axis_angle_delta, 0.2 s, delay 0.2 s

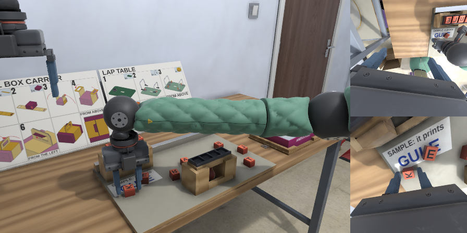R 698 261 815, 0 0 -100, 9 -100 0, 44. L 682 456 1096, 0 0 -100, 0 -100 0, 110. Camera 122 310 1227, 89 -28 -35, -30 -95 -1

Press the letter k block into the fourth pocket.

right position: 0.1 0.0 0.0; rotation: 0.92 0.08 -0.38 0.2; gripper: 0.0
left position: 0.0 0.0 0.0
